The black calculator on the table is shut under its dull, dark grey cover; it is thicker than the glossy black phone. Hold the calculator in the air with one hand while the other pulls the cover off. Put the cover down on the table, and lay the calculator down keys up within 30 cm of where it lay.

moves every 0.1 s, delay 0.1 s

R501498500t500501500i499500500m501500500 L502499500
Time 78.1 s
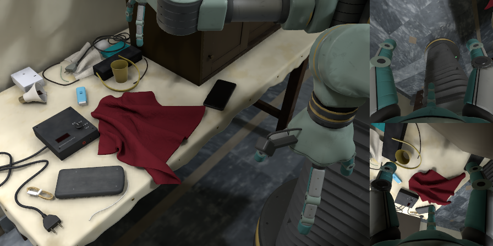C545 R473637488500600500575500433142t500418647i571541647m429541647e499588424 L548621339500600500425500567142t500582647i571459647m429459647e608568303

R500501494t500509500i492496500m508496500 L502499500501500501500
R498504484500501500500t500512500i490494500m510494500 L504500499503500503500
R494509471500502500500t500511500i491494500m509494500 L506502498506499505500
R491513459500503500500t500508499i491495499m509495499 L507504497508499507500
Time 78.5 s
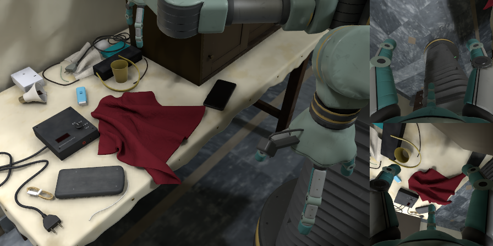C545 R472638487500600500574500433132t500426647i564537647m436537647e499589423 L548621339499600501425499567142t500582647i571459647m429459647e609569302

R489516450500503500500t500506500i497498500m503498500 L509505497510499508500
R488518445500504500500t500505500i497498500m503498500 L509505497511499510500
R487519443500504500500t500500501i492495501m508495501 L510506497512499510500
R487519443500504500500t500518501i469482498m531482498 L509507497512499511500
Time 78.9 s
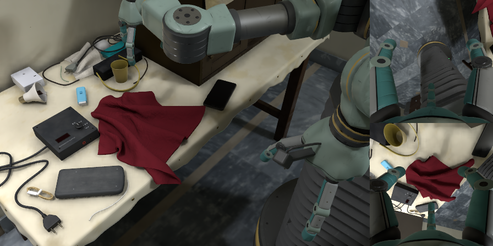C545 R468644468500600500571500430115t500435647i557533647m443533647e502596410 L550624338488598514426482564142t500582647i571459647m429459647e615576294

R487519442500504501500t500501500i499499500m501499500 L509507497513499511500
R487519442500504501500t500521499i480489498m520489498 L508507497513499511500
R487520442499504500500t500492498i516509499m484509499 L507507496513499511500
R487520442499504500500t500493499 L506507496513499511500
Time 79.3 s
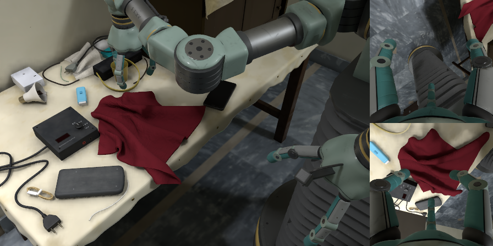C545 R463650451500600501568501427088t500444648i543525648m457525648e508605398 L552626337477594526428466560142t500582647i571459647m429459647e624587287

R487519442499504500500e518531482 L506507497513499511500
R487519442500504501500e517530485 L505508497513499510500
R487519442500504501500e515528489 L505508497513499510500
R487519442499504501500i501501500m499501500 L504508497513499511500
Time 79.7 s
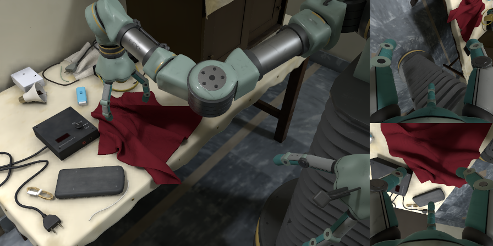C545 R457659428500600501564500423110t500437647i554531646m446531646e514615391 L553629336464584541433446551142t500582647i571459647m429459647e633600282

R487520442499504500500 L503507497512499511500
R487520442499503500500 L502507497512499511500
R487518445500503500500 L501507497511499510500
R488517449500503501500 L501506498510499509500
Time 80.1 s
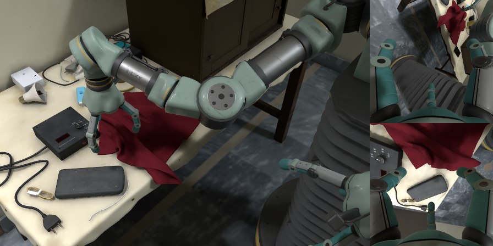C545 R452666408501600500561500421111t500437647i555532646m445532646e518622388 L554632335454571553441431542142t500582647i571459647m429459647e642612281

R491514458500503501500 L501505498508499507500
R493510467499503501500 L501503499506499505500
R496506479 L501502499504500503500
hold
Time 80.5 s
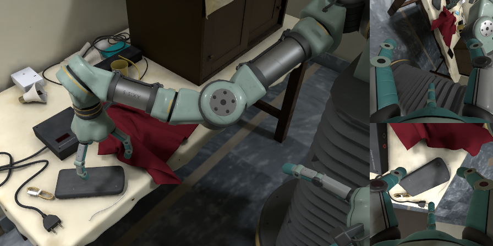C545 R448671393500600501558500418111t500437647i555532646m445532646e518624389 L553633335448562558446423534142t500582647i571459647m429459647e647621282

L501499500501500501500
hold
hold
hold
hold
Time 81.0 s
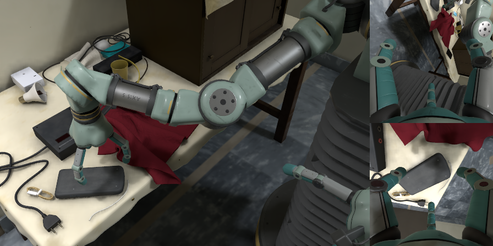C545 R448672391500600500558500418111t500437647i555532646m445532646e518624390 L553633334447561559447422533142t500582647i571459647m429459647e648623282

L502499501
R503496501 L502498501
hold
L502498501
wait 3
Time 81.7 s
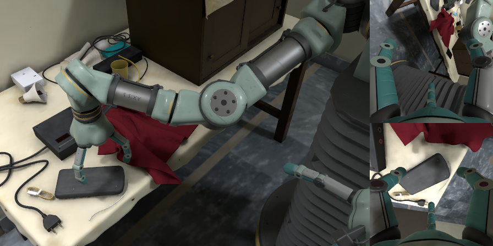C545 R448671392500600500558500418111t500437647i555532646m445532646e518624389 L554633335447561559447422533142t500582647i571459647m429459647e648622282

R503506500
R505516499
R506525498
R506529498
R505528499
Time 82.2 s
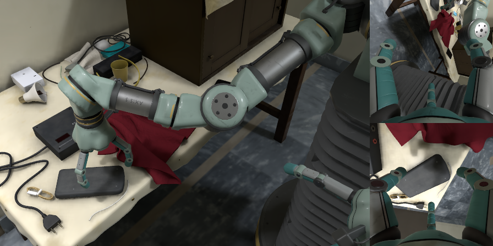C545 R449676391500600500558500418111t500437647i555532646m445532646e519627389 L554633335447561559447422533142t500582647i571459647m429459647e648623282

R505525499
R503520500
R502516500
R501510501
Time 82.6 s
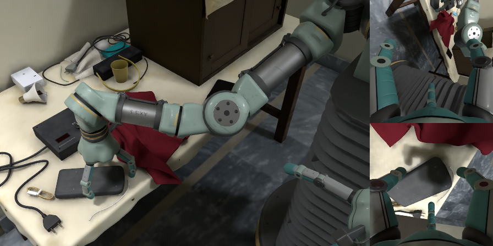C545 R450686390500600500558500418111t500437647i555532646m445532646e521632391 L554633335447561559447422533142t500582647i571459647m429459647e648623282

R502505501
hold
hold
hold
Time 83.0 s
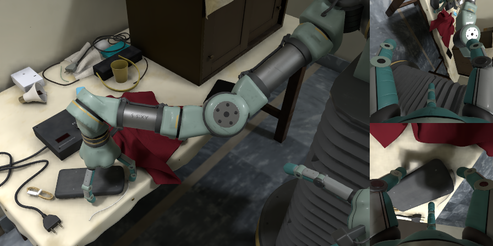C545 R450689391500600500558500418111t500437647i555532646m445532646e521633392 L554633335447561559447422533142t500582647i571459647m429459647e648622282

Rt500505500i496498500m504498500
Rt500513500i489494500m511494500
Rt500512500i489494500m511494500
Rt500498500i489494500m511494500
Rt500499500i495497500m507495500
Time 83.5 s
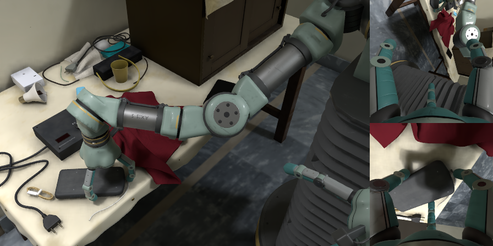C545 R450689391500600500558500418098t500444647i549529646m450529646e521633392 L554633335447561559447422533142t500582647i571459647m429459647e648623282

R501498501t500512500i482490498m521486498
Rt500528497i470483493m532480493
Rt500531495i466481490m535478490
hold
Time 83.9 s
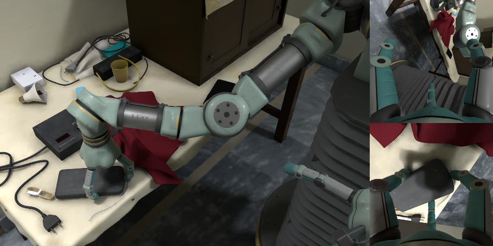C545 R450689391500600500558500418090t500444647i543524647m455527647e521633392 L554633335447561559447422533142t500582647i571459647m429459647e648623282

Ri468482490m534477490
hold
Rm534476489
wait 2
R502486500t500536492i460476484m542470483 L500501500503500502500
R502473500t500538491i458475482m544469481 L499503499506500505500
R506458497499500499500m544468481 L498506498511499509500
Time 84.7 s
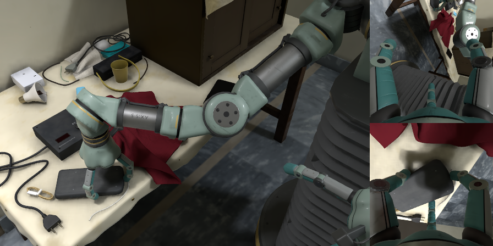C545 R450689391500600500558500418088t500445647i542524647m455527647e521633392 L554633335447560560447421532142t500582647i571459647m429459647e648623282

R512450494498500497500 L497508496514499512500
R525451486495500493500 L496510496516498513500
R537456480492501490500 L495511496516498514500
R546461475489501487500e515460463 L493512497517498515500
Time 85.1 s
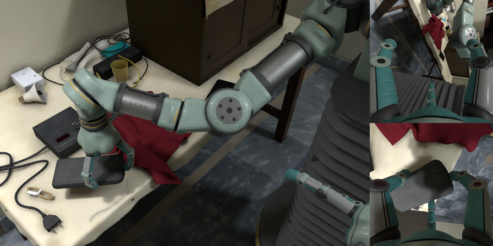C545 R454674389503600497557496418087t500445647i541524646m454527647e521626386 L552636334440544567457412519142t500582647i571459647m429459647e653634286

R550464472488501486500e518448460 L491512497517498515500t500496500i496502500m504502500
R552465471488500485500i460475482m544468480e519440463 L490512496517498515500t500488500i489506500m511506500
R553466470489500484500e518439470 L489512496517499515500t500488500m510506500
R553466471489500484500e519442476 L487512496517498515500t500490500i491506500m509506500
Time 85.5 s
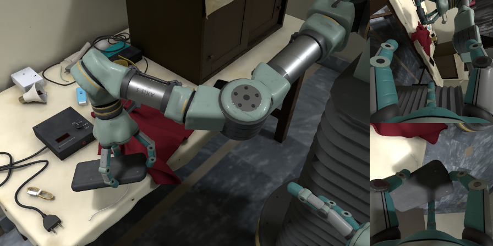C545 R470662379518597484554476419087t500445647i541524646m454526647e528610372 L549639333433519572473404500138t500577647i567461647m433461647e655648294

R553466470489500484500e520441481 L486513497518498515500t500493500i491506500m509506500
R553466471488500485500e518445486 L484512498518498515500t500495500i496502500m504502500
R553466471488500485500e518443491 L483512498517498515500t500495500i496502500m504502500
R552466471488500485500t500539491i461475483m544468480e519444495 L481511498517498515500t500499500i499500500m501500500
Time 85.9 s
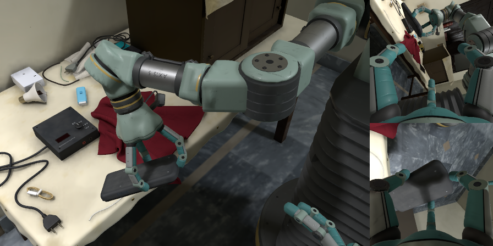C545 R488650368535589470547456424087t500444647i540523646m454526647e534590365 L544644331431491572490403479113t500565647i555468647m445468647e652660306

R552466470489500485500e518448498 L480512497517498514500t500495501i485509500m515508500
R552466470489500485500e519455499 L479512498517499514500t500501500i498501500m502501500
R552467471489500485500 L477512498516498514500t500498500i497502500m503502500
R550468472489501485500t500540490i462475483e517465502 L478511498516498514500t500499499i505497499m495497499
